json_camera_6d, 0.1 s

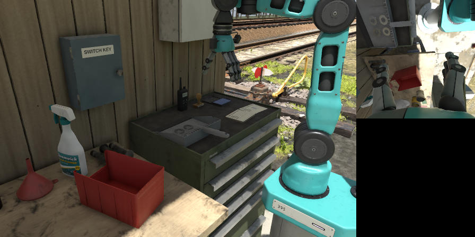R 137 -149 866, 0 92 40, 72 28 -64, 106, tips 0 -64 122, 19 62 123, 0 62 123, -19 62 123. Camera 585, 0 -92 -40
{"arm": {"position": [0.137, -0.149, 0.866], "rotation": [0.699, -0.288, 0.655, 0.715, 0.277, -0.642], "gripper": 0.106, "thumb": [0.000, -0.064, 0.122], "index": [0.019, 0.062, 0.123], "middle": [0.000, 0.062, 0.123], "ring": [-0.019, 0.062, 0.123]}}

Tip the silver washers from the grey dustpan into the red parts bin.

{"arm": {"position": [0.137, -0.149, 0.866], "rotation": [0.699, -0.288, 0.655, 0.715, 0.277, -0.642], "gripper": 0.106, "thumb": [0.000, -0.064, 0.122], "index": [0.019, 0.062, 0.123], "middle": [0.000, 0.062, 0.123], "ring": [-0.019, 0.062, 0.123]}}
